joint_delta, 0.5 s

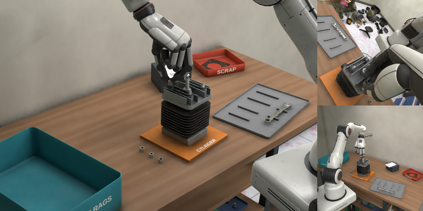R joints -30 36 71 -61 140 113, 534 226 220, 0 2 -100, -73 -68 -2, 13, tips 21 49 177, 33 83 178, 9 83 178, -14 60 86, -31 57 78. Torso joints 508. Base. Camera -661 964 904, 75 -44 -49, -49 -87 2

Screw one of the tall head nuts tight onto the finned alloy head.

R405331755468104299501t500500500i500500500m500501500r500497508l500499506 B500500500
